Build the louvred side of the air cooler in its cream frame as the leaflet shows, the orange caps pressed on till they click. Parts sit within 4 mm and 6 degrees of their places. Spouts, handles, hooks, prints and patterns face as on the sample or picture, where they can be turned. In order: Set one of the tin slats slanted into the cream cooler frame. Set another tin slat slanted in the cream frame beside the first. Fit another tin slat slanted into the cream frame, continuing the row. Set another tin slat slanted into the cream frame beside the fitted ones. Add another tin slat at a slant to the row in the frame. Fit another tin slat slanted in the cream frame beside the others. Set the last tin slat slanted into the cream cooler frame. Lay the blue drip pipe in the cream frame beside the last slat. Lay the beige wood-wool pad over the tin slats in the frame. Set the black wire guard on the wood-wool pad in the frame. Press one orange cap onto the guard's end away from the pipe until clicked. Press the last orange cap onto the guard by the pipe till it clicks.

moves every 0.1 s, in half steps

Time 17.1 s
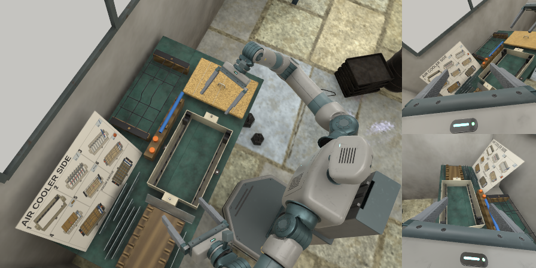C569 R539796399444555438424497565128e636816460 L506753282446547570584529545128e541786181

R503498501 L504498500
R503496501 L504494500
R504488500e497490499 L504488500e500488500
R504476499e499478498 L503476501e500476500
R504462499e499464498 L504462500e500464500
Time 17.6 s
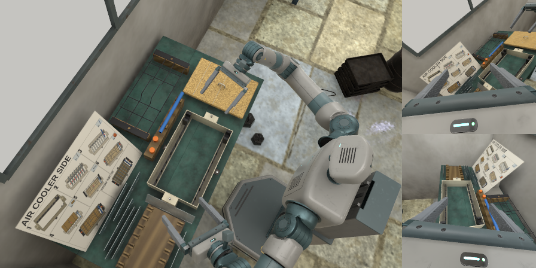C569 R539795399444556438424497565128e636815460 L506752282446547570584529545128e541784181

R504450500e499452498 L504450500e500450500
R504438500e498442501 L504438500e502438499
R503428501e494434500 L504426500e508422493
R503426501e494432500 L504424500e508422493
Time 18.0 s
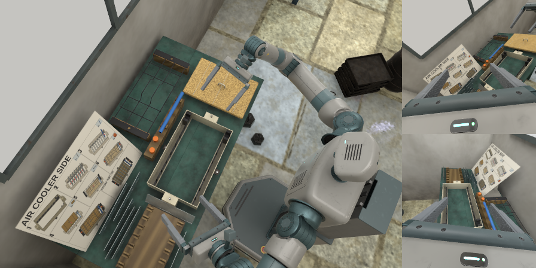C569 R539786399444555438424497565128e635806460 L506743282446547570584529545128e541775180

R503432501e496436500 L504430499e505428496
R504436500e498440501 L504438499e500438500
R503444501e500446500 L503444501e500444500
R503442501e497446499 L503444501e500444500
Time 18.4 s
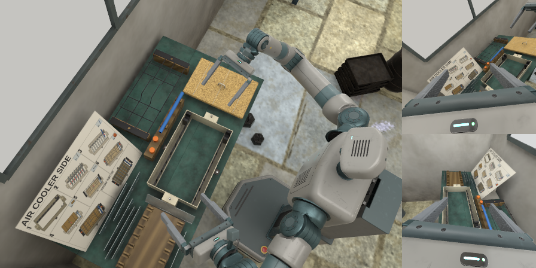C569 R539776399444556438424497565128e635796460 L506732282446547570584529545128e542764180

R503444501e499446498 L503444501e500446500
R504442499e499444498 L504442500e498444501
R504438499e500442500 L504438500e500438500
R504440500e500444500 L504440500e500440500
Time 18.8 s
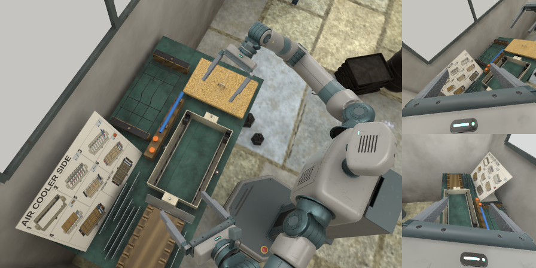C569 R538767399444555438424497565128e635787460 L506723282446547570584529545128e541756180

R504440500e498444501 L504440500e502440499
R504446500e499448498 L504446500e502446499
R503444501e499446498 L504442500e502444499
R503442501e499444498 L504440500e500442500
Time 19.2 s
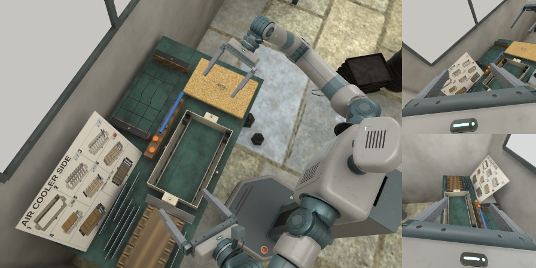C569 R538758399444556438424497565128e635778460 L506714282446547570584529545128e542746180

R504440500e499442498 L504438500e498440501
R504438500e497440499 L504436500e500438500
R504440500e500442500 L504440500e500442500
R504446500e500446500 L504446500e497448503
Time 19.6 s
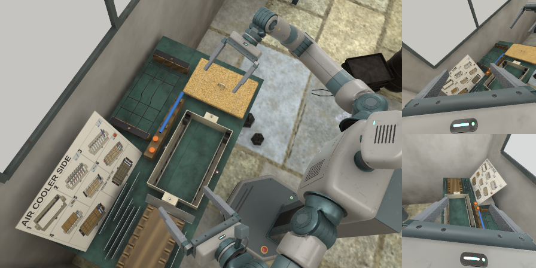C569 R539748399444556438424497565128e635769460 L506705282446547570584529545128e541737180

R503456501e504454499 L504456500e493462505
R504468500e504466499 L504468500e492474503
R503482501
hold
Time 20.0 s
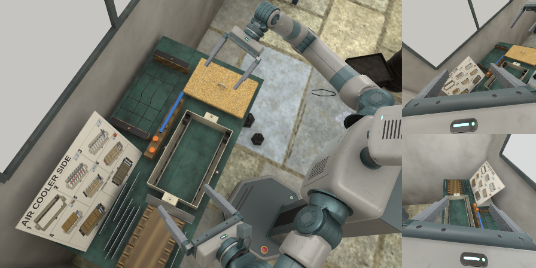C569 R539743399444556438424497565128e636762460 L506699282446547570584529545128e540732181

hold
hold
hold
R504506494499504498460 L503490509
R506518487499510496460 L504482522498502501500
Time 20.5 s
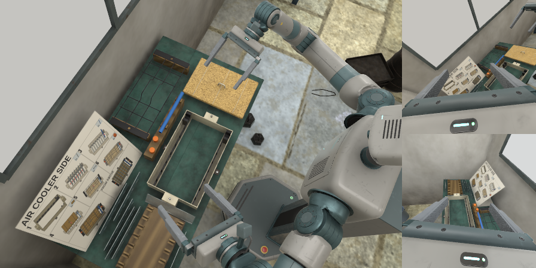C569 R538743399444556438425497566122e636762460 L506699282446547570584529545128e541731181

R505540473499518492460 L503468544497504499500
R507560461500528487460 L505452564497508497500
R507576450498534484460 L505438581494510496500
R508586446497540482470 L505430594494512496500
